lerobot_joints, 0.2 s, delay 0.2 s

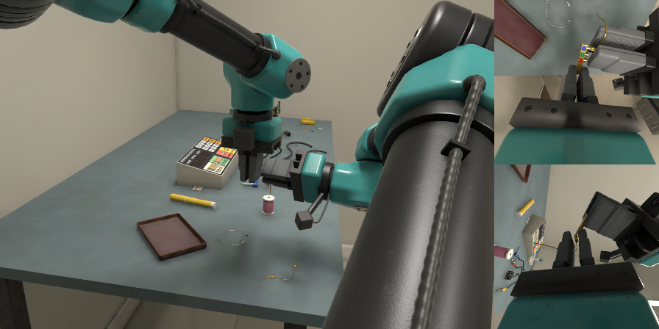R joints 4 59 64 74 77 -68, 754 -86 165, 11 99 0, -56 6 83, 11. L joints -29 57 69 -19 64 -147, 711 -59 174, 0 -1 -100, -10 -99 1, 6. Camera 59 -226 437, 91 24 -34, 27 -96 4
{"right_j1.pos": 4.4, "right_j2.pos": 58.9, "right_j3.pos": 64.2, "right_j4.pos": 74.3, "right_j5.pos": 77.3, "right_j6.pos": -67.7, "right_grip.pos": 12, "left_j1.pos": -28.8, "left_j2.pos": 56.9, "left_j3.pos": 69.4, "left_j4.pos": -18.9, "left_j5.pos": 64.4, "left_j6.pos": -147.4, "left_grip.pos": 6}

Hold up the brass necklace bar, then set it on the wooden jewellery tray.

{"right_j1.pos": 4.5, "right_j2.pos": 59.0, "right_j3.pos": 64.3, "right_j4.pos": 74.5, "right_j5.pos": 77.4, "right_j6.pos": -53.6, "right_grip.pos": 8, "left_j1.pos": -28.8, "left_j2.pos": 56.9, "left_j3.pos": 69.4, "left_j4.pos": -18.9, "left_j5.pos": 64.4, "left_j6.pos": -147.4, "left_grip.pos": 0}
